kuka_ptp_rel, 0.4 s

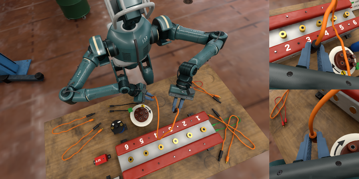R joints 86 46 -88 128 -109 46 -153, 405 -6 969, 31 67 -68, 88 -46 -6, 14. L joints 102 40 -86 106 -103 61 -142, 545 64 1073, 57 -41 -71, -56 -83 2, 15. Torso joints 344. Base. Camera 662 -157 1711, -43 9 -90, 34 94 -7

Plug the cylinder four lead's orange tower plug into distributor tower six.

R: PTP_REL {A1 -0.81, A2 11.36, A3 1.59, A4 3.70, A5 -1.23, A6 -2.02, A7 -1.31}
R: GRIP(0.0)
L: PTP_REL {A1 -4.41, A2 -13.49, A3 -2.27, A4 -16.58, A5 -3.98, A6 -4.90, A7 -2.73}
L: GRIP(0.4)
